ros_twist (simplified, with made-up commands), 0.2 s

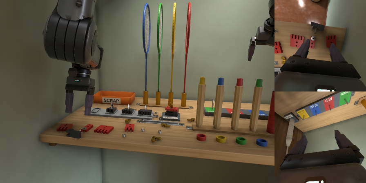R 460 -255 268, 57 -8 -82, 16 99 2, 94. L 243 432 74, -27 3 -96, 9 100 1, 68. Base. Camera -450 80 318, 96 18 -22, 19 -98 1

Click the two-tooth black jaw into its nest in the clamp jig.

right_twist: {linear: {x: 0.000, y: 0.000, z: 0.000}, angular: {x: 0.00, y: 0.00, z: 0.00}}
right_gripper: {position: 0.094}
left_twist: {linear: {x: -0.189, y: -0.037, z: -0.007}, angular: {x: 0.05, y: 0.53, z: -0.16}}
left_gripper: {position: 0.068}
cmd_vel: {linear: {x: 0.000, y: 0.000}, angular: {z: 0.00}}
